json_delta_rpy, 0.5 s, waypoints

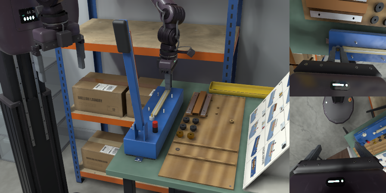R 267 -32 325, 0 0 -100, 0 100 0, 110. L 201 460 83, 0 0 -100, 47 -88 0, 14. Base. Camera 1037 -448 676, -65 60 -46, 69 72 -3

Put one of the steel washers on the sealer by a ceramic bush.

{"right": {"position": {"x": 0.0, "y": -0.1, "z": 0.0}, "rotation": {"roll": 0.0, "pitch": 0.1, "yaw": 0.0}}, "left": {"position": {"x": 0.4, "y": -0.4, "z": 0.1}, "rotation": {"roll": 0.0, "pitch": 0.1, "yaw": 0.0}, "grip": 0.26}}
